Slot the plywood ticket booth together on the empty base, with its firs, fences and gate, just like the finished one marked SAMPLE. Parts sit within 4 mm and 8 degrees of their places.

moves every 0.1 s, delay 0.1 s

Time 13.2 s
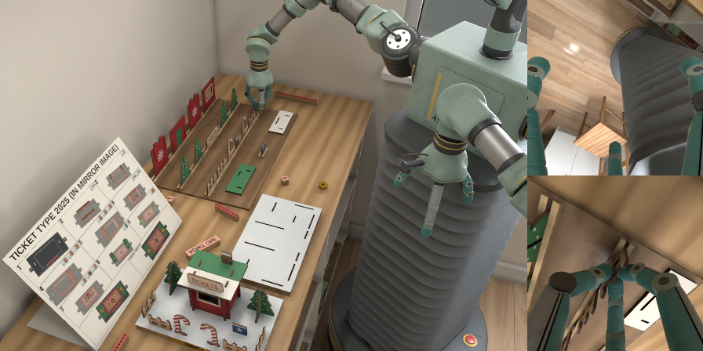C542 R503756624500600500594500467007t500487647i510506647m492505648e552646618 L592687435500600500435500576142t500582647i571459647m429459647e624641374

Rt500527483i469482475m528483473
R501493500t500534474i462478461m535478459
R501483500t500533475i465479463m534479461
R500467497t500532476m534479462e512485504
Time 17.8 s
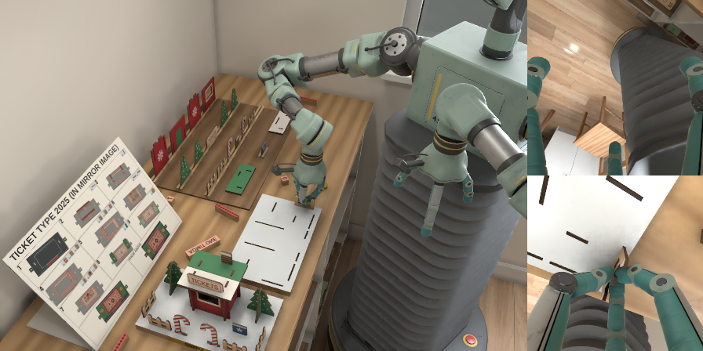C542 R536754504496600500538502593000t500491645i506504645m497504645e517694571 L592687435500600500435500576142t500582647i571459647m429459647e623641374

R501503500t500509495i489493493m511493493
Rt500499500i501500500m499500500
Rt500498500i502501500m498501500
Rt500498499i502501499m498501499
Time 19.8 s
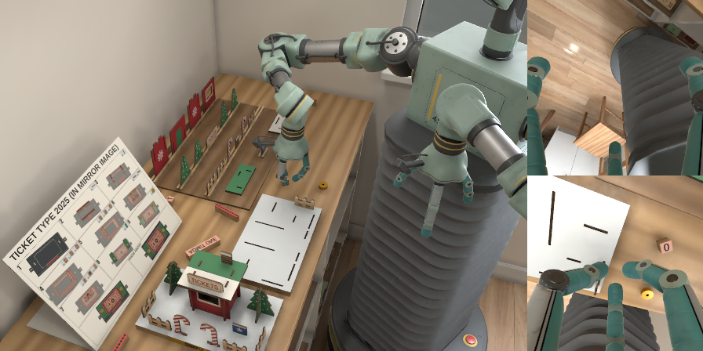C542 R521738513497600500555502583020t500483647i516509646m484509647e517680581 L592687435500600500435500576142t500582647i571459647m429459647e623641374

R454491561500531499500
R457492564500531500500
R460493568500531500500
R465493571500531500500
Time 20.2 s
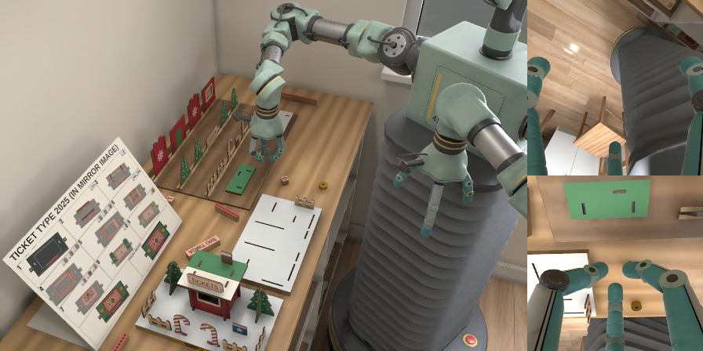C542 R506736533498600501581501559020t500483647i516509646m484509647e526665597 L592687435500600500435500576142t500582647i571459647m429459647e623641374

R471493574500532500500
R477493576500532500500
R482493578500532500500
R488495580499532500500
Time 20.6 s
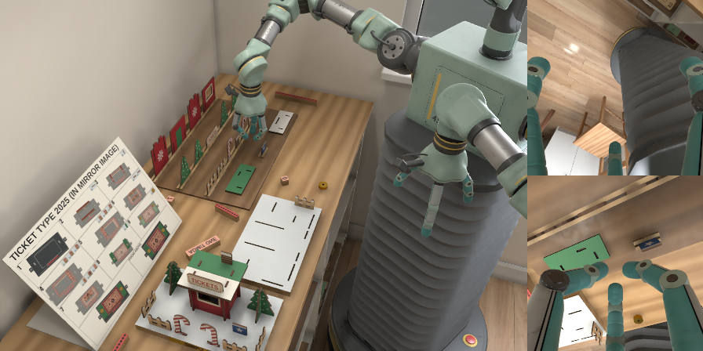C542 R496734558500600501596500527020t500483647i516509646m484509647e535648607 L592687435500600500435500576142t500582647i571459647m429459647e623641374

R493496580499531501500e527473514
R498500580500531501500
R503505579500531500500
R507513574500528500500
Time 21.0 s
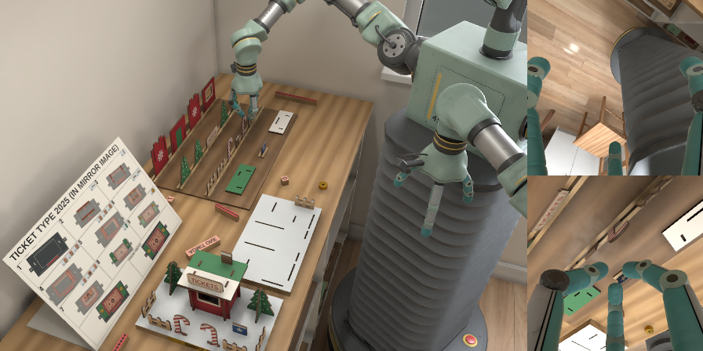C542 R494734584500600500600500492020t500483647i516509646m484509647e545636612 L592687435500600500435500576142t500582647i571459647m429459647e623641374

R509521564500522500500
R509526547500514501500
R507527528
R504522513
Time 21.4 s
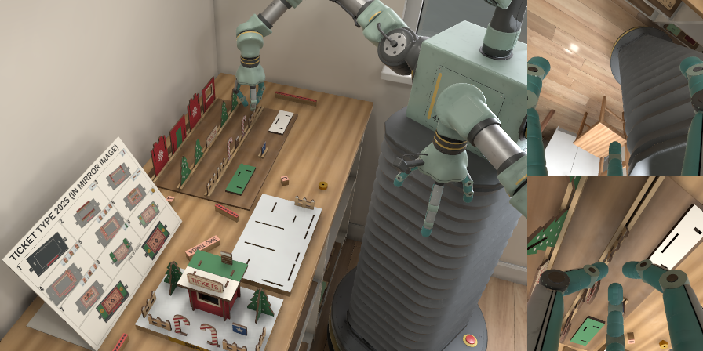C542 R496741604500600500595500468020t500483647i516509646m484509647e549635614 L592687435500600500435500576142t500582647i571459647m429459647e623641374

R503516504
R502509501
hold
R501501500
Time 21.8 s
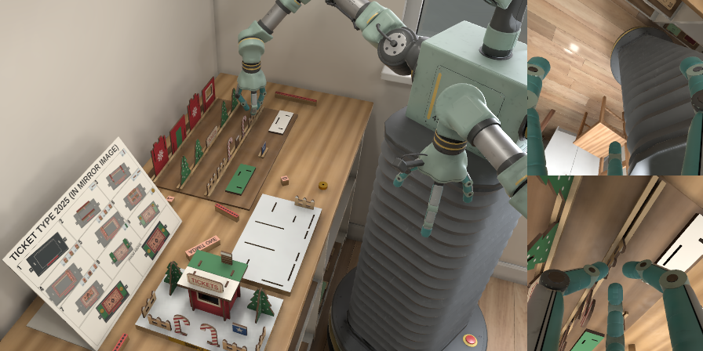C542 R497747606500600500594500467020t500483647i516509646m484509647e548639614 L592687435500600500435500576142t500582647i571459647m429459647e623641374

hold
hold
hold
R502502500
R503507500
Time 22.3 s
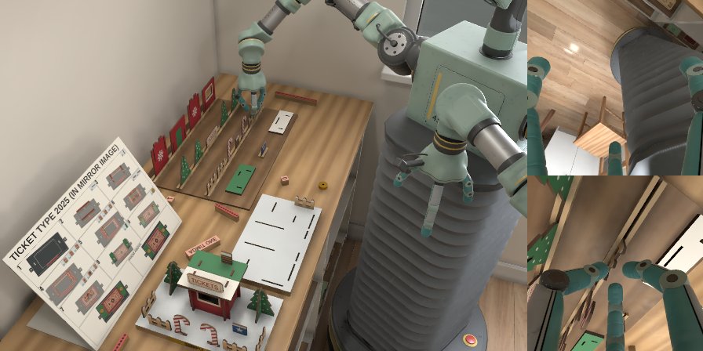C542 R497747606500600500594500467020t500483647i516509646m484509647e547639614 L592687435500600500435500576142t500582647i571459647m429459647e623641374

R503514500
R502519500t500504500i497498500m504497500
R502519500t500505500i496498500m505497500
R502516500t500505500i496498500
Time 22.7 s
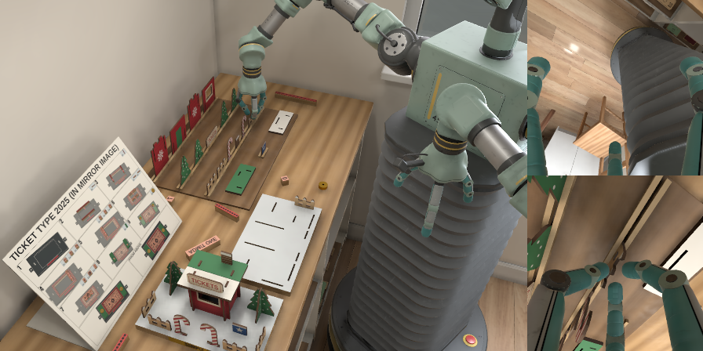C542 R497752606500600500594500467016t500485647i514508646m486508647e546641613 L592687435500600500435500576142t500582647i571459647m429459647e623641374

R501509500500500500500t500505500i496498500m505497499
R500503500t500505500i496498500m505497499
Rt500499500i496497500m505497500
Rt500499500i496497500m504497500
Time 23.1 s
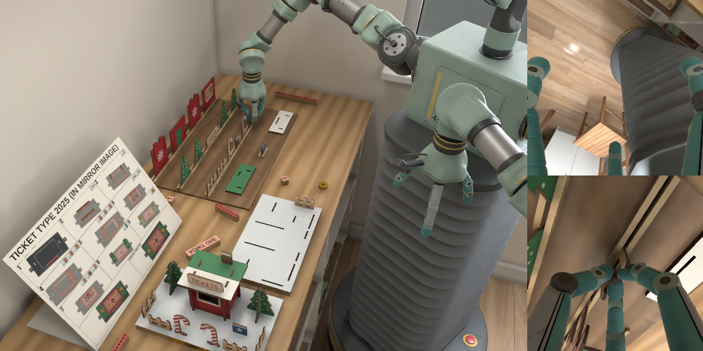C542 R497756606500600500594500467006t500489647i510507647m491506647e544644613 L592687435500600500435500576142t500582647i571459647m429459647e623641374

Ri495497499m500499499
Rt500516492i486491490m514491489
Rt500528482i473484476m528483475
Rt500535473i466479462m537478460
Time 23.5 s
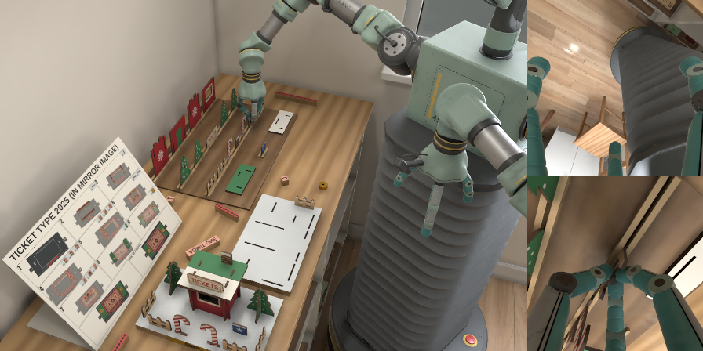C542 R497756606500600500594500467001t500489647i506504646m494504645e544644613 L592687435500600500435500576142t500582647i571459647m429459647e623641374

R502493500t500533475i466479463m536478462
R502483500
R501467499e512485505
R501451497e518478507
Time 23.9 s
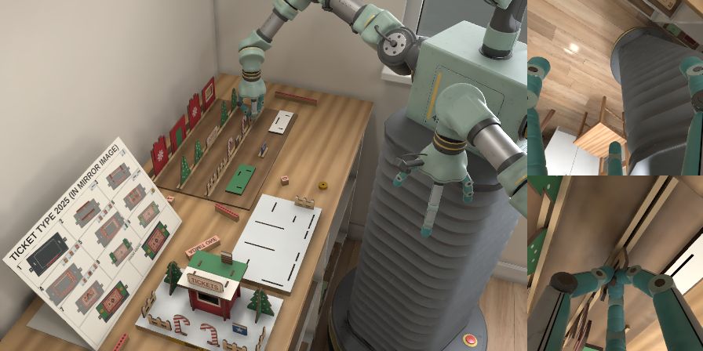C542 R497753606500600500594500467000t500491646i505504645m495504645e544643613 L592687435500600500435500576142t500582647i571459647m429459647e623641374

R498441489
R495438478
R491448461
R488464443
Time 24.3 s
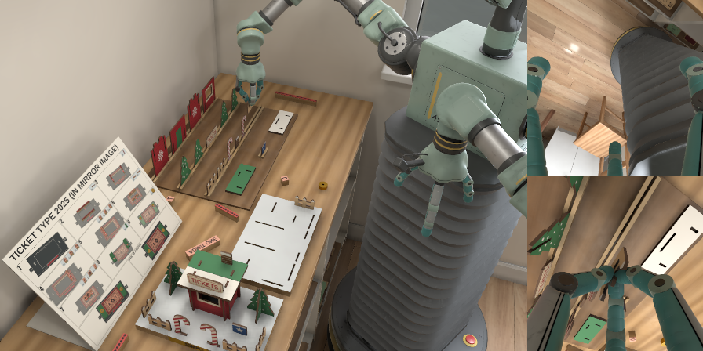C542 R496735602499600500594501467000t500491646i505504645m495504645e551634615 L592687435500600500435500576142t500582647i571459647m429459647e623641374

R488482430
R491495422
R495501420
R501503418
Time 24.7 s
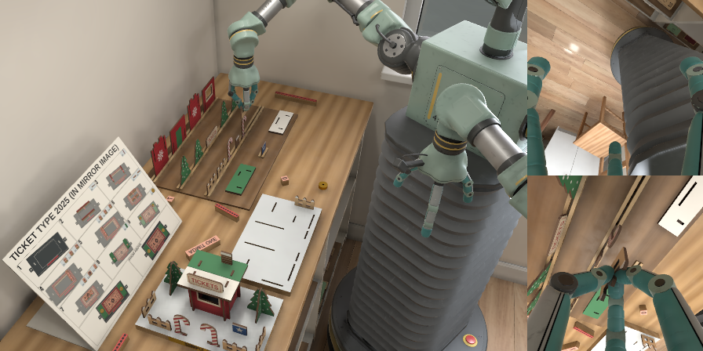C542 R491729580500600500594500467000t500491646i505504645m495504645e546634612 L592687435500600500435500576142t500582647i571459647m429459647e623641374

R506504418
R511504418
R516504420
R522503421
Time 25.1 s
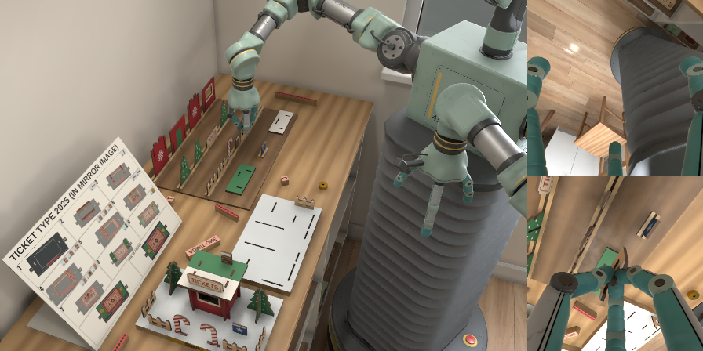C542 R492731553500600500594500467000t500491646i505504645m495504645e535646607 L592687435500600500435500576142t500582647i571459647m429459647e623641374

R528503423500501500500
R533503424e469562457
R539504427
R544504430
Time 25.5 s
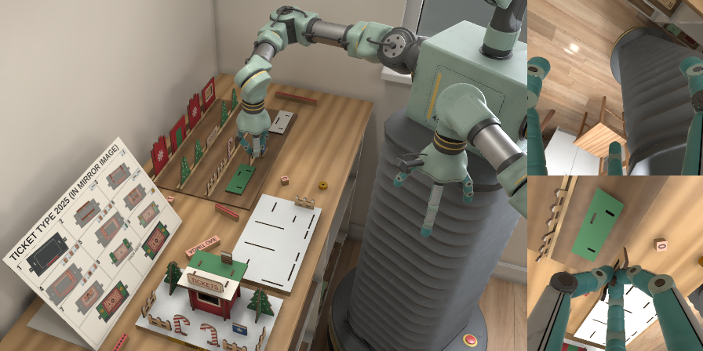C542 R501733528500600500594500466000t500491646i505504645m495504645e525667596 L592687435500600500435500576142t500582647i571459647m429459647e623641374

R550504434
R555505438
R559508443
R562512447e485531434
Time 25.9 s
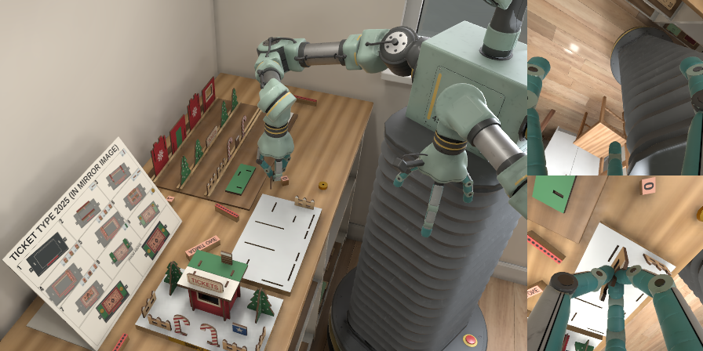C542 R516735506500600500594500466000t500491646i505504645m495504645e516682578 L592687435500600500435500576142t500582647i571459647m429459647e623641374

R561518455e488523438
R557525466e492517447
R545529479e498515463
R528529490e503515481
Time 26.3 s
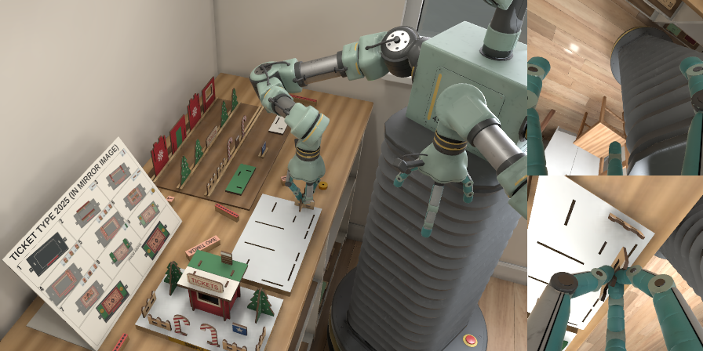C542 R535741491500600500594500466000t500491646i505504645m495504645e511691558 L592687435500600500435500576142t500582647i571459647m429459647e623641374

R514524497e505512494
R505518500e504507500
R502511500e501503501
R501505500
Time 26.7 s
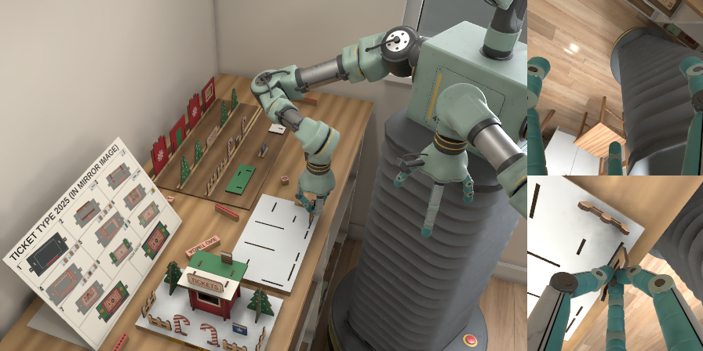C542 R540749489500600500594500466000t500491646i505504645m495504645e512695553 L592687435500600500435500576142t500582647i571459647m429459647e623641374

hold
hold
hold
R501501500500501501500
R501503500501501501500
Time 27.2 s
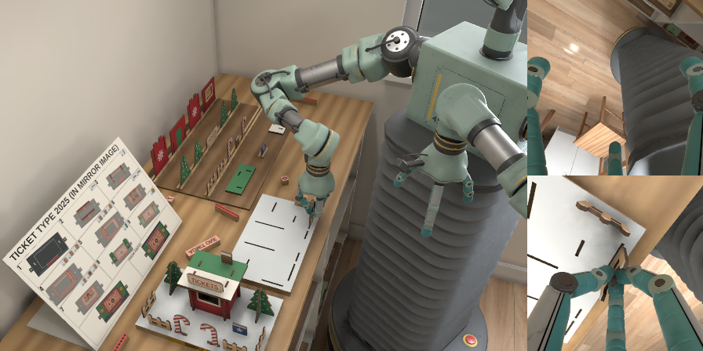C542 R540750489500600500594500466000t500491646i505504645m495504645e512695553 L592687435500600500435500576142t500582647i571459647m429459647e623641374

R501505499
R501505500501501501500e499499496
R501506500e498496497
R501506500e498496498
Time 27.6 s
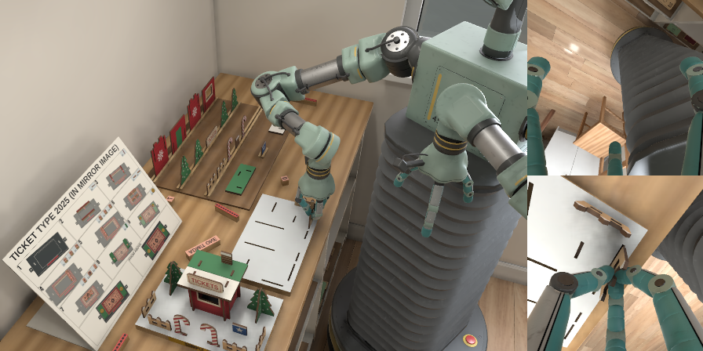C542 R540752489499600501594501465000t500491646i505504645m495504645e512696553 L592687435500600500435500576142t500582647i571459647m429459647e623641374

hold
hold
hold
hold
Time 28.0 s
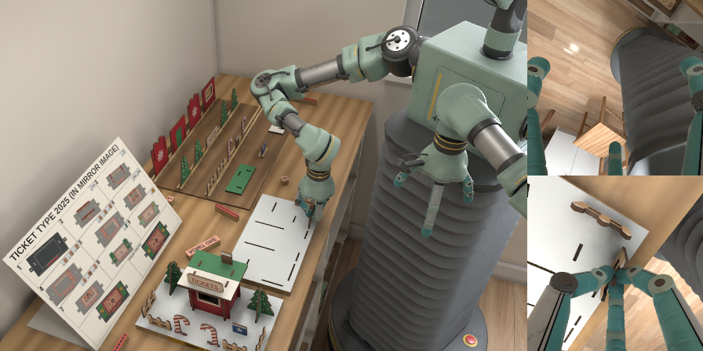C542 R540754489499600501594502465000t500491646i505504645m495504645e512695552 L592687435500600500435500576142t500582647i571459647m429459647e623641374

R501500500501500499500
R501500500503500499500
hold
R501500500
hold
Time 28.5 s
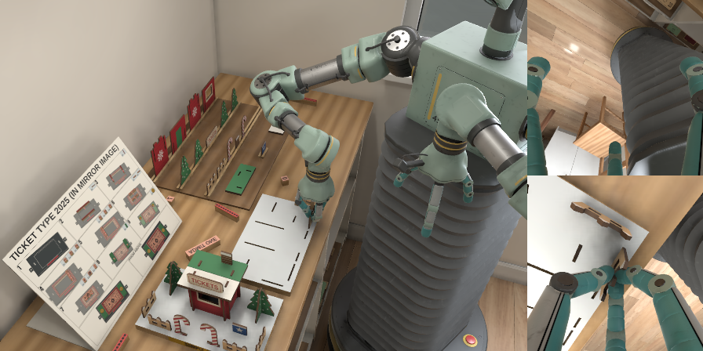C542 R540754489500600503594501465000t500491646i505504645m495504645e512695551 L592687435500600500435500576142t500582647i571459647m429459647e623641374

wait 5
R501499501
hold
hold
R501500501499500500500
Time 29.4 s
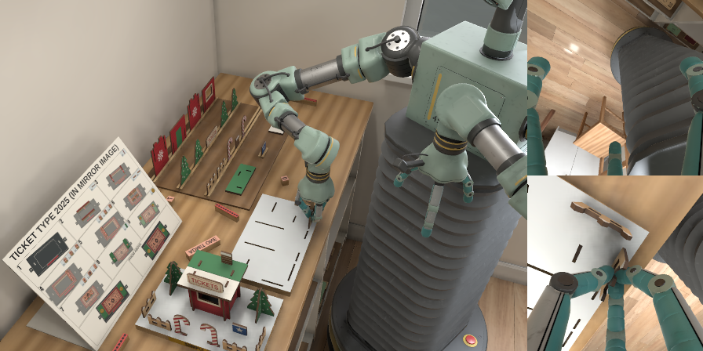C542 R540754489500600503594501465000t500491646i505504645m495504645e512695551 L592687435500600500435500576142t500582647i571459647m429459647e623641374

R501501501t500525483i472483474m528482474
R501502501498500501500t500509495i489494493m511493493
Rt500499500i501500500m499500500
Rt500498500i502501500m498501500
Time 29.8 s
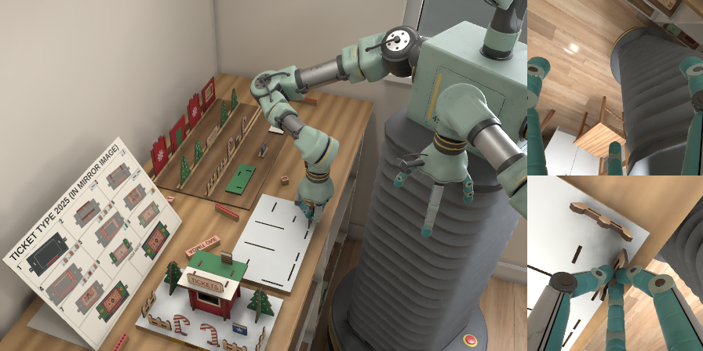C542 R540755489499600502594501465000t500489646i506504645m495504645e512695552 L592687435500600500435500576142t500582647i571459647m429459647e623641374

R501499500500500500500t500498500i502501500m498501500
Rt500497499i503502499m497502499
R501499500t500494499i506503500m493503500
Rt500494500i506503501m493503501
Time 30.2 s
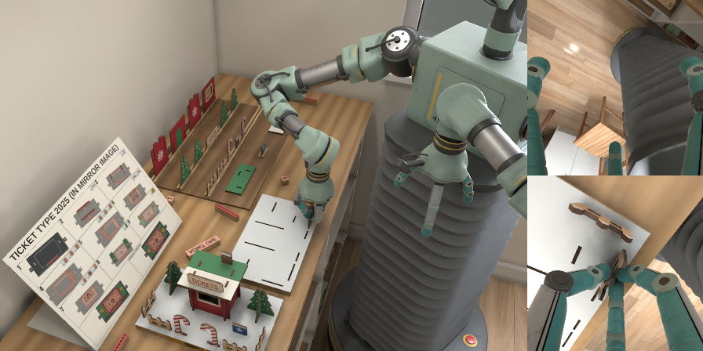C542 R540755489499600502594501465008t500486646i509506645m492506645e512695552 L592687435500600500435500576142t500582647i571459647m429459647e623641374

Rt500498501i505502502
R502496500t500500501i503501501m497501501
R503491500
R503481500
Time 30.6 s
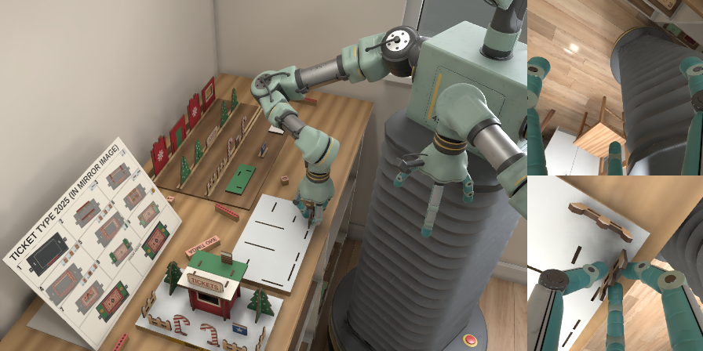C542 R540755489499600502594501465018t500482647i514509646m485509646e512695552 L592687435500600500435500576142t500582647i571459647m429459647e623641374

R502470500i501500500
R494464500
R481464501
R463470507
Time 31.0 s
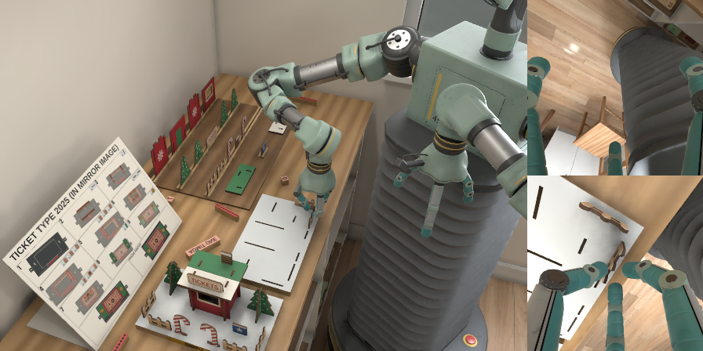C542 R539746489499600502594501465019t500482647i515509646m485509646e510691551 L592687435500600500435500576142t500582647i571459647m429459647e623641374

R446478515
R434485525
R429490533499499500500
R428493539499499500500
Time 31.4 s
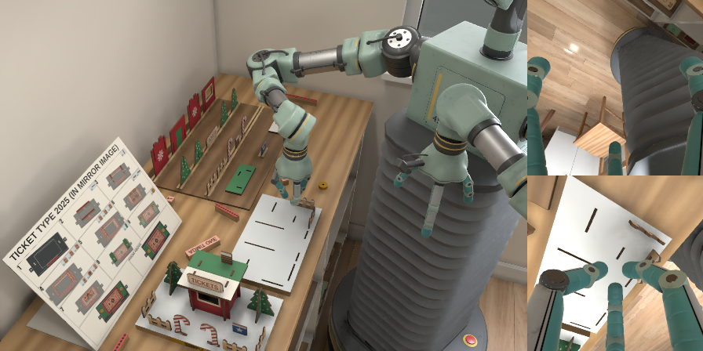C542 R522739494499600502594501465019t500482647i515509646m485509646e509682560 L592687435500600500435500576142t500582647i571459647m429459647e623641374

R430495545
R434497550
R438498555
R443500559499499500500
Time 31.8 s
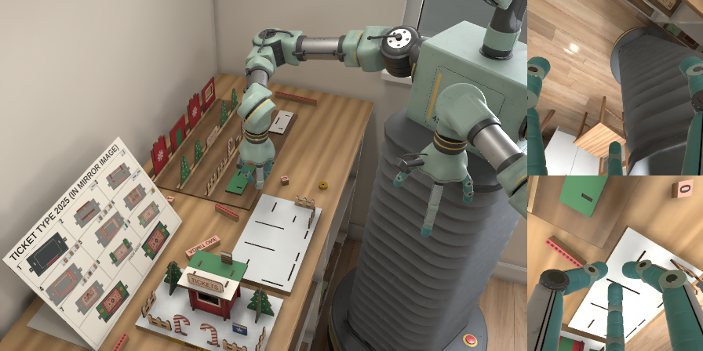C542 R499738509500600501594500466019t500482647i515509646m485509646e513675576 L592687435500600500435500576142t500582647i571459647m429459647e623641374

R447502564
R453505565
R460509562
R470513552
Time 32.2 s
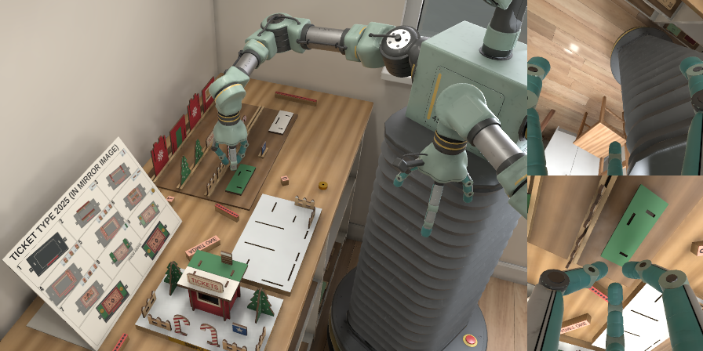C542 R482740530501600500594499467019t500482647i515509646m485509646e518669588 L592687435500600500435500576142t500582647i571459647m429459647e623641374

R481517537
R490517521
R497514510
R500509503
